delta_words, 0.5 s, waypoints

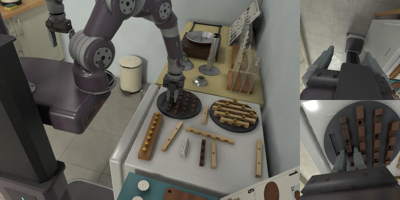R 130 675 875, 1 100 1, 96 0 -29, 24. L -396 473 1005, 0 100 0, 96 0 -27, 94. Base. Camera 704, 2 62 79, 100 -3 0

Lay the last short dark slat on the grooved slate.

R right 8 up 30 near 22 tipaway 0 L tipaway 0 B500500500
